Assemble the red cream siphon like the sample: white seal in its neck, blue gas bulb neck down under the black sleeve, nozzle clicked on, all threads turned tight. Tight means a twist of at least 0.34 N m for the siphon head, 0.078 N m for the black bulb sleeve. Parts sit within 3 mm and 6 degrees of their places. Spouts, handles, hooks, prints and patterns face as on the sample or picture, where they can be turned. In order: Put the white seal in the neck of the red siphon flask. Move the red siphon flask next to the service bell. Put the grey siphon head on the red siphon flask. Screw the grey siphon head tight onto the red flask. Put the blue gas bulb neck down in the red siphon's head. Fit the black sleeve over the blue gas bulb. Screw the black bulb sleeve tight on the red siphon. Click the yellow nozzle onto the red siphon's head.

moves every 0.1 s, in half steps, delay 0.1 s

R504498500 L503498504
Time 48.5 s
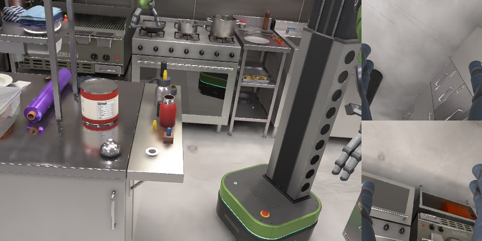C528 R457606711500600500412500453126t500425646i512574647m488574647e525535683 L617606410500600500588500547126t500575645i512426647m488426647e630519478

B502502498
B506506494
L503498504 B513513488
B520520482
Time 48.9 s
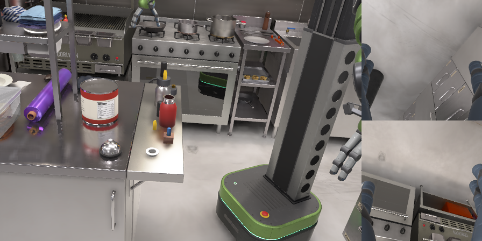C528 R458606712500600500411500454126t500425646i512574647m488574647e525534683 L614606409500600500589500546126t500575645i512426647m488426647e629521477

B526527476
B532532471
B538537466
B542541462
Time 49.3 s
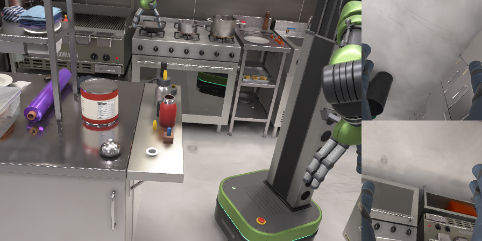C528 R460606710500600500408500461126t500425646i512574647m488574647e524534678 L594606397500600500592500539126t500575645i512426647m488426647e616521466

B546545458
B549547456
B552549454
B553551452
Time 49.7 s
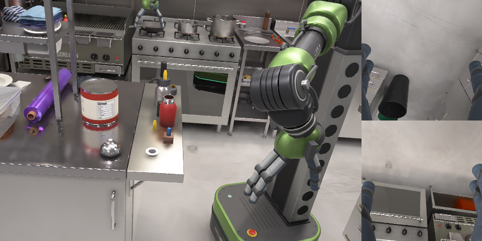C528 R463606708500600500404500472126t500425646i512574647m488574647e523534668 L559606381500600500596500528126t500575645i512426647m488426647e589521447

B553551452
B552551452
B551549454
B549547456
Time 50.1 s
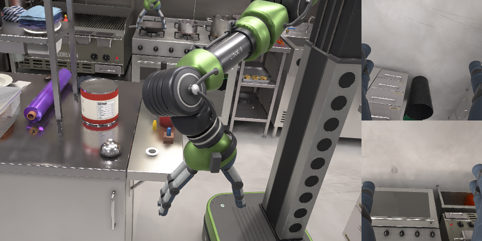C528 R466606704500600500401500485126t500425646i512574647m488574647e521534657 L516607367500600500599500515126t500575645i512426647m488426647e555521429

B546544459
B541540462
B536536466
B531531472
